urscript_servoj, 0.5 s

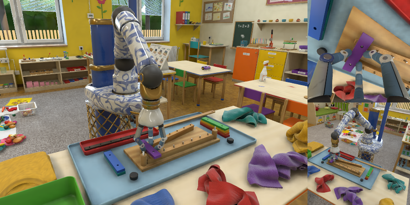R joints 36 46 16 86 -15 51 -95, 541 -230 62, 0 0 -100, 17 99 0, 32, tips 0 -28 147, 17 11 146, -19 12 146. Torso joints 464. Base. Camera 1041 -669 466, -70 63 -34, 67 74 1
servoj([0.6322, 0.7951, 0.2837, 1.4946, -0.2645, 0.8906, -1.6659])
rq_move(198)
set_thumb([0.000, -0.028, 0.147])
set_index([0.017, 0.011, 0.146])
set_middle([-0.019, 0.012, 0.146])
set_torso([0.464])
set_base([0.000, 0.000, 0.0000])

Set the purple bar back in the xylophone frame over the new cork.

servoj([0.6286, 0.7971, 0.2826, 1.4969, -0.2658, 0.8855, -1.6621])
rq_move(225)
set_thumb([0.000, -0.026, 0.147])
set_index([0.017, 0.010, 0.146])
set_middle([-0.019, 0.011, 0.146])
